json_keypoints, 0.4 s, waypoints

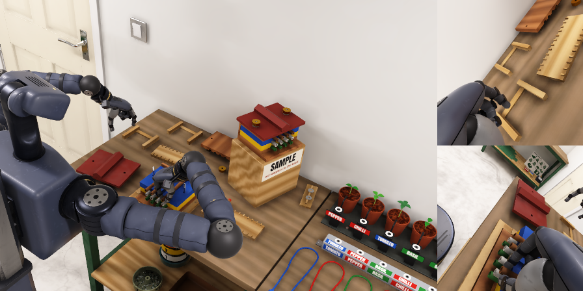R 367 -196 72, 2 -1 -100, 2 100 -1, 1, tips 15 34 124, 16 57 126, 6 45 65, -10 42 58, -22 42 52. L 560 166 93, 0 0 -100, -90 43 0, 48, tips 15 -4 124, 15 -89 125, 7 -44 74, -10 -40 66, -21 -39 60. Base. Camera -501 -908 1153, 68 41 -61, 56 -83 7
{"right": {"points": [365.1, -195.2, 191.7, 366.9, -206.6, 71.8, 367.3, -185.2, 71.7], "thumb": [15.3, 34.4, 124.1], "index": [16.0, 56.8, 125.9], "middle": [6.4, 44.9, 64.8], "ring": [-9.7, 42.0, 57.6], "little": [-21.8, 41.5, 52.2]}, "left": {"points": [559.7, 166.8, 212.8, 529.5, 180.9, 92.7, 590.4, 151.8, 93.0], "thumb": [14.5, -3.9, 124.1], "index": [15.0, -89.1, 125.5], "middle": [6.6, -43.6, 74.5], "ring": [-10.1, -40.3, 65.9], "little": [-21.5, -39.1, 59.7]}, "base": [0.0, 0.0, 0.000]}

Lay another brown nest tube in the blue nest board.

{"right": {"points": [365.2, -195.2, 190.6, 367.0, -209.3, 70.7, 367.5, -182.5, 70.6], "thumb": [15.2, 29.6, 123.5], "index": [15.8, 60.4, 125.2], "middle": [6.3, 44.3, 64.9], "ring": [-9.8, 42.1, 57.5], "little": [-21.5, 41.6, 52.1]}, "left": {"points": [559.8, 166.9, 212.8, 529.6, 180.9, 92.7, 590.5, 151.8, 92.9], "thumb": [14.6, -3.8, 124.2], "index": [15.0, -89.4, 124.7], "middle": [6.6, -43.7, 74.6], "ring": [-10.1, -40.2, 65.9], "little": [-21.2, -39.2, 59.7]}}
